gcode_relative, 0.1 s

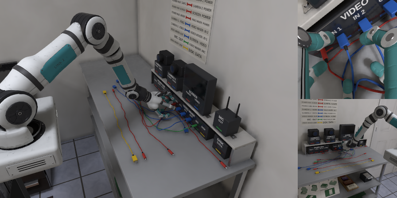R 731 249 72, 83 -6 -56, -56 -3 -83, 80, tips 0 -43 147, 40 -13 147, 28 38 146, -32 45 146, -40 -13 147. Base. Camera 231 -630 755, 33 78 -53, 92 -39 0

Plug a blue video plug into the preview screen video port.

G91 G1 X-13.5 Y-6.6 Z8.7 A0.6 B1.6 C-3.7 S75.6
M100 (middle) -1.0 -1.1 -0.5
M100 (ring) 2.8 -6.4 0.0
